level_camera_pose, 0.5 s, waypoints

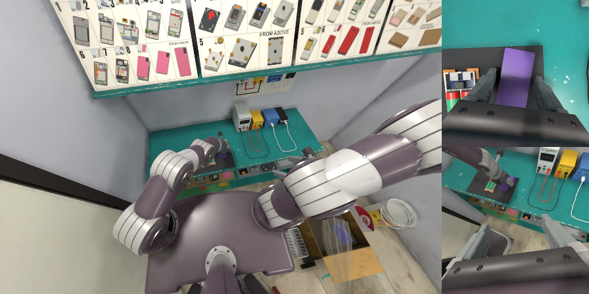R 277 602 268, -43 73 53, 76 -3 65, 94. L 10 896 522, 0 91 42, 100 0 -2, 70. Base. Camera 928, 0 85 52, 100 0 0
R569651317457573553576497565094 L502724381500591542600500498070 B500500500

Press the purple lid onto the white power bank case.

L503725381501591542600500498070
